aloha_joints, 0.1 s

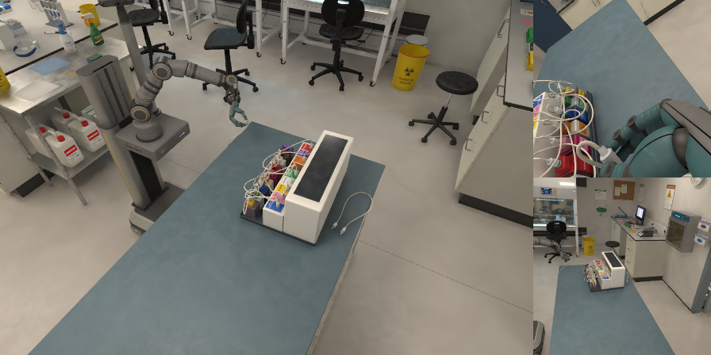R joints -35 29 -3 84 120 -68 28, 590 131 1065, 94 -14 -32, -29 -82 -50, 9, tips 13 28 104, 20 49 105, 6 49 105. Torso joints 525. Base. Camera 1277 -896 1977, -34 60 -72, 88 48 -1
[-0.618, 0.514, -0.054, 1.459, 2.101, -1.191, 0.495, 0.11, 0.013, 0.028, 0.104, 0.020, 0.049, 0.105, 0.006, 0.049, 0.105, 0.525, 0.000, 0.000, 0.000]

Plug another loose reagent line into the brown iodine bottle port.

[-0.579, 0.728, -0.141, 1.294, 1.980, -1.017, 0.501, 0.00, 0.015, 0.043, 0.099, 0.019, 0.042, 0.102, 0.005, 0.041, 0.102, 0.526, 0.000, 0.000, 0.000]
